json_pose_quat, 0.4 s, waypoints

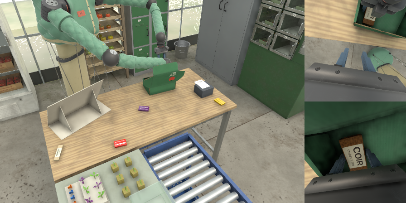R 797 163 20, 0 0 -100, -63 -78 0, 62. L 693 298 162, 11 -9 -99, -61 -79 0, 40. Base. Camera 1473 -1309 1135, -37 68 -63, 88 48 0
{"right": {"position": [0.797, 0.163, 0.020], "rotation": [0.001, -0.942, 0.335, 0.000], "gripper": 0.062}, "left": {"position": [0.693, 0.298, 0.162], "rotation": [0.023, 0.944, -0.323, 0.066], "gripper": 0.040}, "base": [0.000, 0.000, 0.000]}

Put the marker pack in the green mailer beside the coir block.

{"right": {"position": [0.797, 0.163, 0.169], "rotation": [0.000, -0.942, 0.336, 0.001]}, "left": {"position": [0.693, 0.298, 0.163], "rotation": [0.022, 0.944, -0.323, 0.066]}}
